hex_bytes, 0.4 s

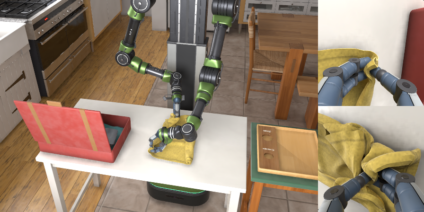R 90 1196 1650, 0 88 -47, -1 47 88, 0, tips 0 -4 145, 12 3 146, -12 4 148. L -54 1188 1367, -60 79 11, -75 -60 28, 0, tips 0 3 146, 12 -8 146, -12 -10 146. Base. Camera 1232, -1 56 83, 100 1 0

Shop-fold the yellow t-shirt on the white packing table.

7FC7FF801800800800FFF80080080080080080080080080080A7397FD6A984377EFFF800800800800800800800800800800800800
